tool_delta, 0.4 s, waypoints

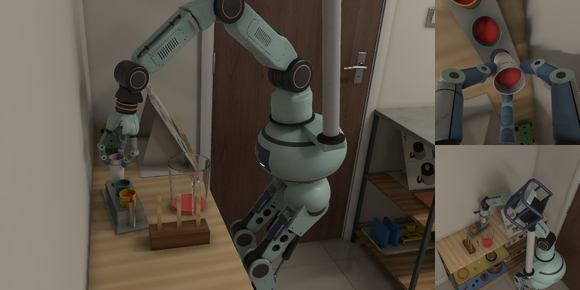R -274 565 1141, -19 98 -8, -86 -13 49, 38, tips 0 -25 146, 25 14 146, -24 14 146. Base. Camera 697, 1 41 91, 100 -3 0

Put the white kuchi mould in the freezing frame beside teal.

R494494527502497500485t500509497i489494496m511493495 B500500500
